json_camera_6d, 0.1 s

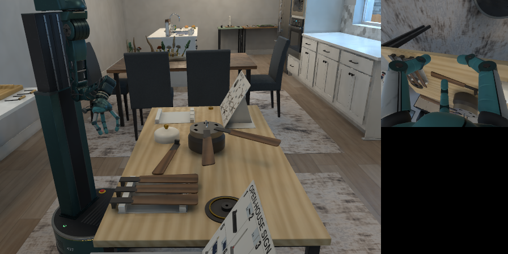R -405 17 1532, 22 97 4, 58 -17 79, 67, tips 0 -41 153, 33 19 153, -39 23 152. Base. Camera 723, -3 -93 -37
{"arm": {"position": [-0.405, 0.017, 1.532], "rotation": [-0.781, 0.152, 0.606, 0.584, -0.166, 0.794], "gripper": 0.067, "thumb": [0.000, -0.041, 0.153], "index": [0.033, 0.019, 0.153], "middle": [-0.039, 0.023, 0.152]}, "base": [0.000, 0.000, 0.000]}

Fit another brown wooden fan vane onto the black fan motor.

{"arm": {"position": [-0.338, 0.005, 1.540], "rotation": [-0.817, 0.348, 0.459, 0.435, -0.150, 0.888], "gripper": 0.055, "thumb": [0.000, -0.035, 0.152], "index": [0.026, 0.015, 0.151], "middle": [-0.033, 0.020, 0.151]}, "base": [0.000, 0.000, 0.000]}
